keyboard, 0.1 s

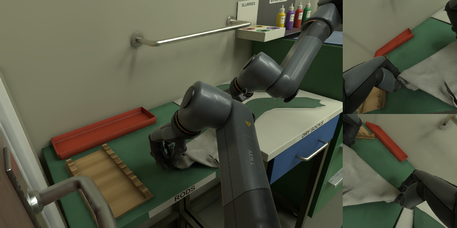R 112 387 614, -1 100 3, -75 -2 67, 0, tips 15 37 124, 24 51 125, 6 49 125, -13 47 121. L -23 388 470, -1 100 0, 76 1 -64, 0, tips 14 -40 123, 24 -52 125, 6 -46 124, -13 -47 121. Camera 425, -3 48 88, 100 7 0

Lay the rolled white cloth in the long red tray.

R> r1 L> a1 s1
